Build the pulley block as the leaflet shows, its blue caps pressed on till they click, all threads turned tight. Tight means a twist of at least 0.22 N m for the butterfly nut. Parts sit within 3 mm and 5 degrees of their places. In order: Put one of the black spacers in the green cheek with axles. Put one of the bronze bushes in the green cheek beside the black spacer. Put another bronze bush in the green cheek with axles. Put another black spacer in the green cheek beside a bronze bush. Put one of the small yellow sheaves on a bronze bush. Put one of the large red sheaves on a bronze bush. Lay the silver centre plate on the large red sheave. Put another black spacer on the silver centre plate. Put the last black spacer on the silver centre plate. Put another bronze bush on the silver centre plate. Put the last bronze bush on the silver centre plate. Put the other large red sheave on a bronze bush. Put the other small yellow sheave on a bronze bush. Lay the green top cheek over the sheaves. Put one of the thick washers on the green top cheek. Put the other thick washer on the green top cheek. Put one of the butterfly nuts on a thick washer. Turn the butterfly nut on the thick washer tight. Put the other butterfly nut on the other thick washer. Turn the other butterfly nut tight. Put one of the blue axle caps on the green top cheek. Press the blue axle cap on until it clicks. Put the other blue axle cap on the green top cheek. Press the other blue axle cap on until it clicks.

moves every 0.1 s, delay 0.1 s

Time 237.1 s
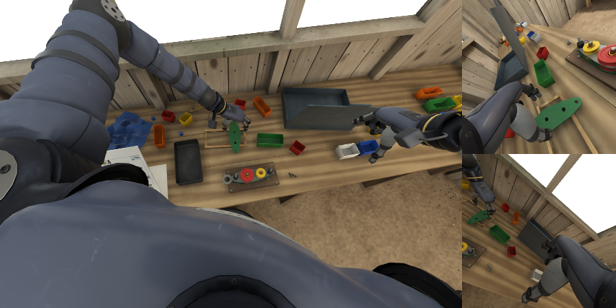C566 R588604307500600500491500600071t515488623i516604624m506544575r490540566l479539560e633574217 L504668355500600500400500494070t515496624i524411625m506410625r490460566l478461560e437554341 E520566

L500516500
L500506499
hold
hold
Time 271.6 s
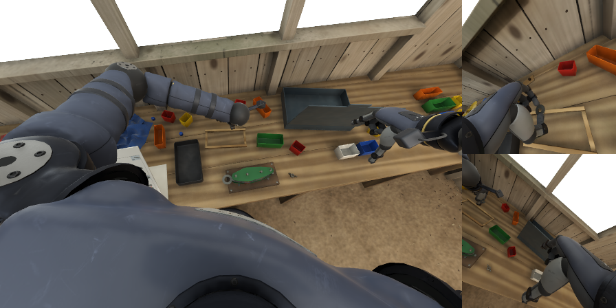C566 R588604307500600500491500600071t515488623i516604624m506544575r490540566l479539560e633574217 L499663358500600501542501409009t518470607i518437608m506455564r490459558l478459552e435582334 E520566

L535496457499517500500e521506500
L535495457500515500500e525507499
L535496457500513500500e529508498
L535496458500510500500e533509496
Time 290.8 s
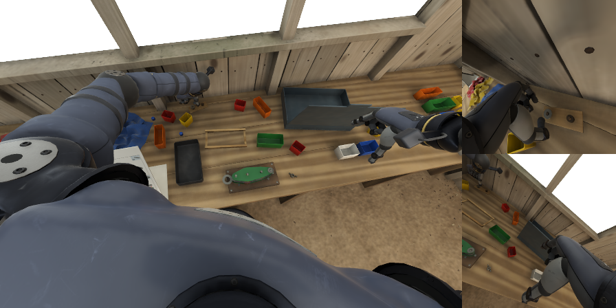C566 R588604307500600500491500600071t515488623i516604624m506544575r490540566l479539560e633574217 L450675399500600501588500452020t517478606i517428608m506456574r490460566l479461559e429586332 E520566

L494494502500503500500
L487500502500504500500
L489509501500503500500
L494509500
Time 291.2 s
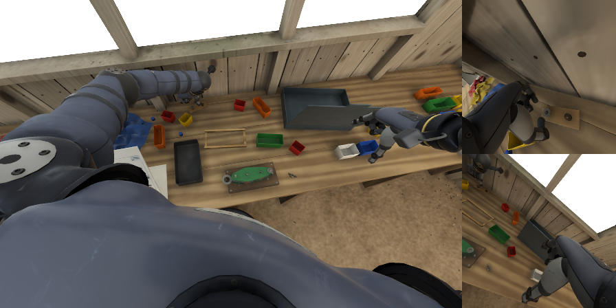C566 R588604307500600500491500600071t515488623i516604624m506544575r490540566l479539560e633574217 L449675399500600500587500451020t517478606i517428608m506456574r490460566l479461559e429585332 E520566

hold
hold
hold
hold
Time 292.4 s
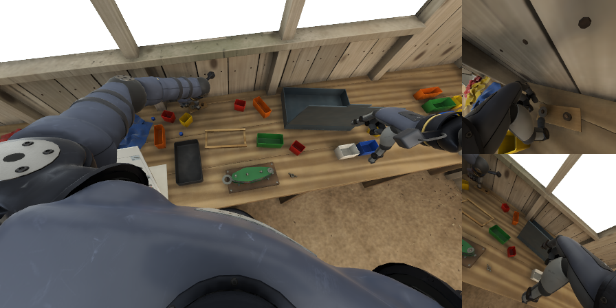C566 R588604307500600500491500600071t515488623i516604624m506544575r490540566l479539560e633574217 L449682399500600500587500450020t517478606i517428608m506456574r490460566l479461559e432589331 E520566

hold
L500500500
hold
hold
hold
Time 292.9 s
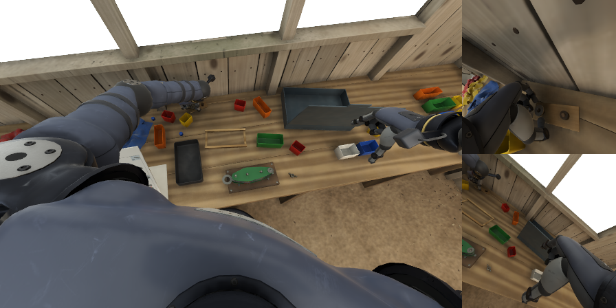C566 R588604307500600500491500600071t515488623i516604624m506544575r490540566l479539560e633574217 L449685399500600500587500450020t517478606i517428608m506456574r490460566l479461559e435591330 E520566

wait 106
Lt500495500i500505500
hold
Li501505500
Lt501498500i501505500
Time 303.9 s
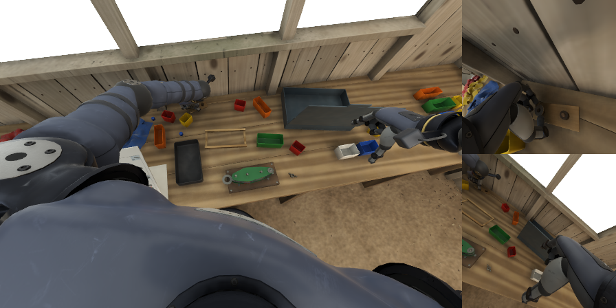C566 R588604307500600500491500600071t515488623i516604624m506544575r490540566l479539560e633574217 L449685399500600500587500450014t517474606i517433608m506456574r490460566l479461559e435591330 E520566

Li501505500
Lt500498500i500505500
Lt500501500i500501499
Lt500499499i500502498m500500499r500500499
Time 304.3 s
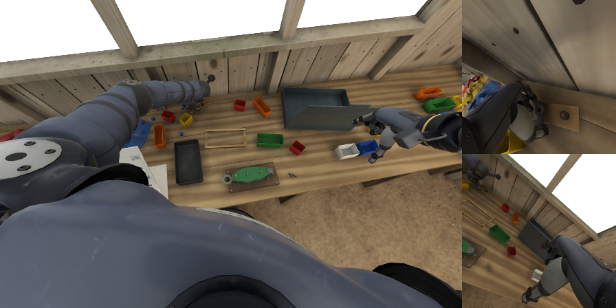C566 R588604307500600500491500600071t515488623i516604624m506544575r490540566l479539560e633574217 L449685399500600500587500450011t517472607i518437609m506456574r490460566l479461559e435591330 E520566

Lt500497499i500503498m500500497r500500497l501500497
hold
L500499500t500497499i500504499m500500497r500500497
L499497500t500497499m500500497r500500497l500500498
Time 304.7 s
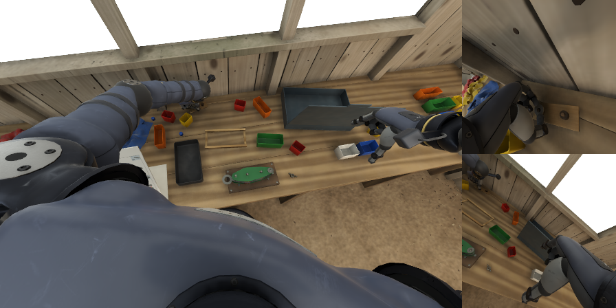C566 R588604307500600500491500600071t515488623i516604624m506544575r490540566l479539560e633574217 L449685399500600500587500450009t517471606i518437607m506456571r491460564l479461557e435591330 E520566

L499496500i501505499m500500497l500500498
L500493500m500500497r499500497l500499498
L500491500
L500489500m500500497r500499497l500499498
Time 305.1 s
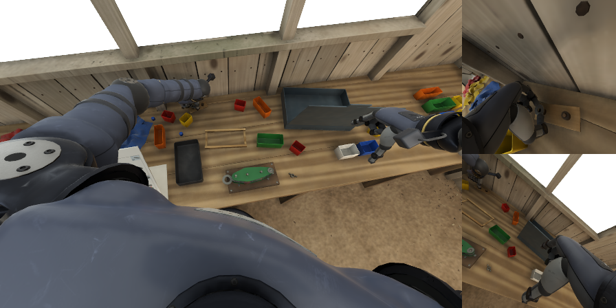C566 R588604307500600500491500600071t515488623i516604624m506544575r490540566l479539560e633574217 L449683398500600500587500450009t517471607i518438608m506456568r490460560l479460554e433590330 E520566

L504485497500502500500
L509476491500506500500e478482503
L515470483500510500500m500499499r499499499l500499499e473478503
L521468477500513500500e473479500
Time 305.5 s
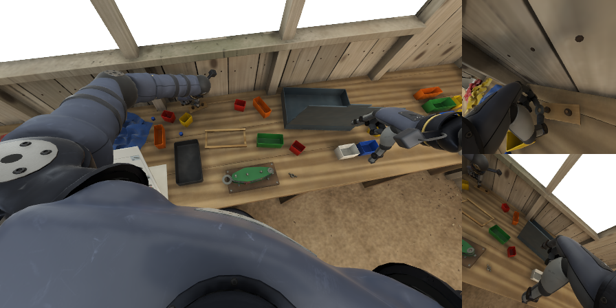C566 R588604307500600500491500600071t515488623i516604624m506544575r490540566l479539560e633573216 L451675396500600500584500445009t517471607i518438608m506456565r490459558l479460553e427585331 E520566

L526468473499516499500e477482499
L528468471499518500500e480482499
L529468472500518500500e485484500
L530467474500518500500e489484501
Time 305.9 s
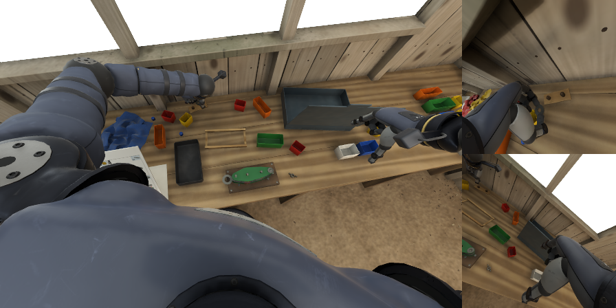C566 R588604307500600500491500600071t515488623i516604624m506544575r490540566l479539560e633573217 L462661385500600500568501427009t517471607i518438608m506455565r490458558l478459552e417577331 E520566

L529465478499518500500
L530463483499518500500
L530461489499518500500
L530459495499518500500
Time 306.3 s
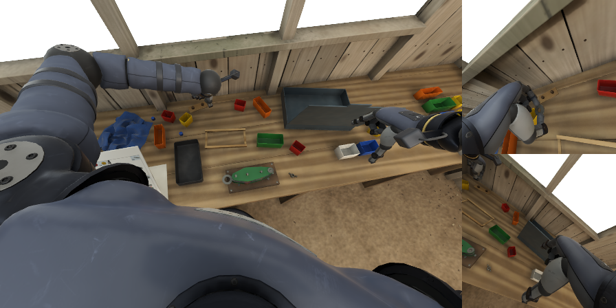C566 R588604307500600500491500600071t515488623i516604624m506544575r490540566l479539560e633574217 L475645376500600500546500411009t517471607i518438608m506455565r490458558l478459552e414570332 E520566

L530459499500518499500e503479506
L530459500500518499500
L530459500500518500500
L530459499499518500500
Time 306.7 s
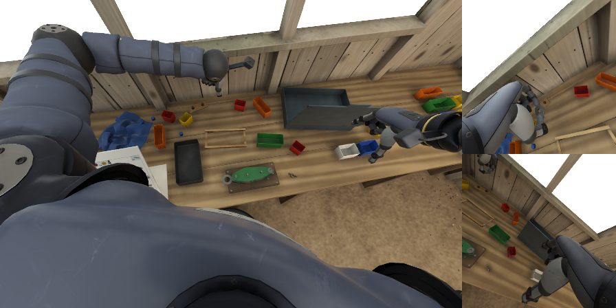C566 R588604307500600500491500600071t515488623i516604624m506544575r490540566l479539560e633574217 L488627375500600500521500402009t517471607i518438608m506455565r490458558l478459552e415562334 E520566

L530460499499518500500
L531461499500518500500t500497497i500504499r500499499e511480506
L527465498500516500500
L521472499500513499500
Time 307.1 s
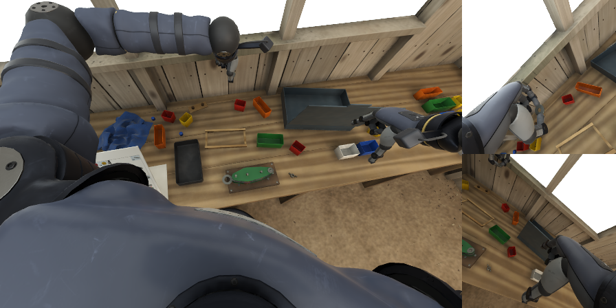C566 R588604307500600500491500600071t515488623i516604624m506544575r490540566l479539560e633574217 L501610375499600500494500400009t518470607i518438608m506455565r490458557l478459552e419555337 E520566

L514482499500509499500
hold
hold
hold
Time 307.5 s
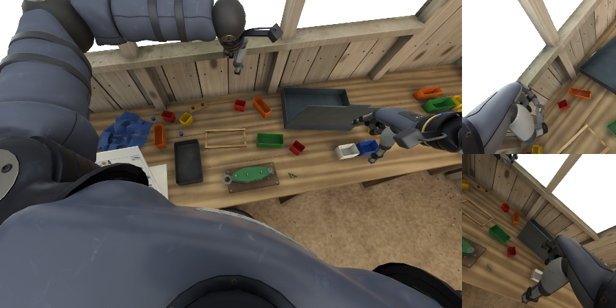C566 R588604307500600500491500600071t515488623i516604624m506544575r490540566l479539560e633574217 L506604374500600500483500401008t518469606i517437609m506455565r490458557l478459552e421551338 E520566

L500500500
hold
B500500502
B500500508
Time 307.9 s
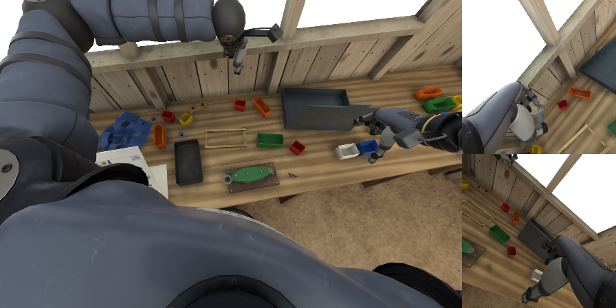C566 R588604307500600500491500600071t515488623i516604624m506544575r490540566l479539560e633574217 L506604374500600500483500401008t518469605i517437609m506455565r490458557l478459552e421551338 E520566

Lt499499500i501506497 B500500516
B500500523
R498500501 L498500501 B500500529
B500500536
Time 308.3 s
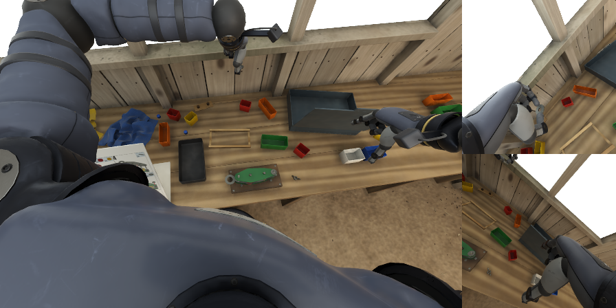C566 R588604307500600500491500600071t515488623i516604624m506544575r490540566l479539560e632574215 L506604374500600500483500401008t518469606i517437609m506455565r490458557l478459552e422551339 E520566

L498500500 B500500543
B500500549
B500500554
B500500559
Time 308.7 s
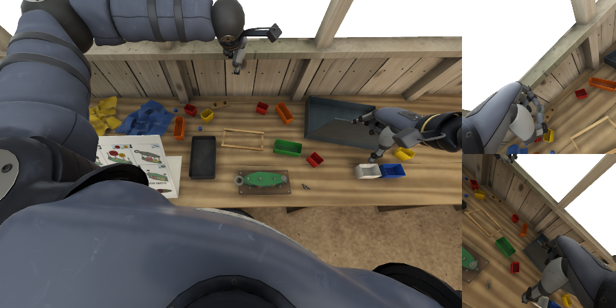C566 R588604307500600500491500600071t515488623i516604624m506544575r490540566l479539560e632574214 L505604374500600500483500401008t518469606i517437609m506455565r490458557l478459552e423551339 E520566

L499500500 B500500564
R499499501 B500500568
B500500572
R499500500 B500500576
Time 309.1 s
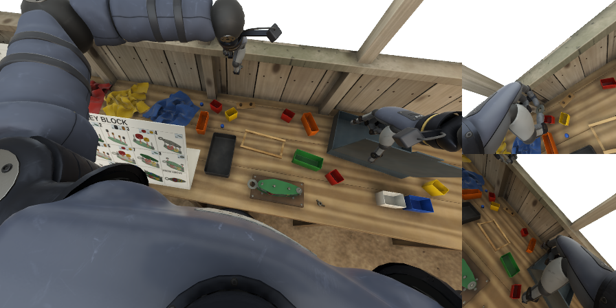C566 R588604307500600500491500600071t515488623i516604624m506544575r490540566l479539560e632574213 L505604374500600500483500401008t518469606i517437609m506455565r490458557l478459552e424551339 E520566

B500500579
B500500581
B500500583
L499500500t499499499i501506496 B500500585
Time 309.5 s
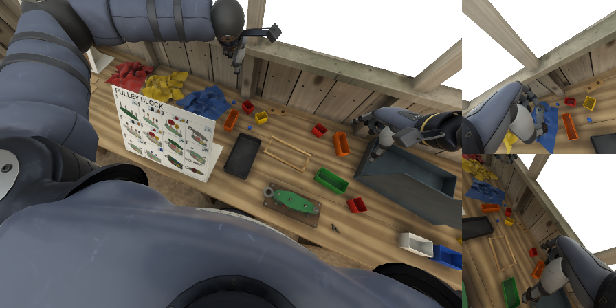C566 R588604307500600500491500600071t515488623i516604624m506544575r490540566l479539560e632574213 L505604374500600500483500401008t518469606i517437609m506455565r490458557l478459552e424551340 E520566

B500500586
B500500586
L499499499 B500500585
B500500584
